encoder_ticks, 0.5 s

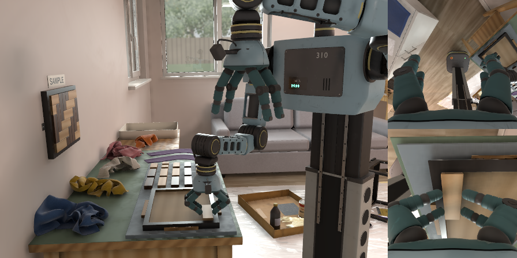R joints 3 -1 -12 99 0 -102 52, 412 -164 28, 0 0 -100, 77 -64 0, 28, tips 19 -22 109, 19 22 109, -19 22 109, -19 -22 109. L joints 104 20 -87 64 -82 102 -44, 560 110 396, 0 0 -100, 0 -100 0, 112, tips 19 66 131, 19 -66 131, -19 -66 131, -19 66 131. Torso joints 817. Camera 1074 537 491, -65 -74 -20, -75 66 -2
2085,2040,1913,3173,2047,886,2635,28,19,-22,109,19,22,109,-19,22,109,-19,-22,109,3227,2270,1057,2774,1120,3212,1542,112,19,66,131,19,-66,131,-19,-66,131,-19,66,131,817

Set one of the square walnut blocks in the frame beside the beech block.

2060,2053,1940,3251,2054,835,2638,28,19,-22,109,19,22,108,-19,22,108,-19,-22,108,3227,2270,1057,2774,1120,3212,1543,112,19,66,131,19,-66,131,-19,-66,131,-19,66,131,817
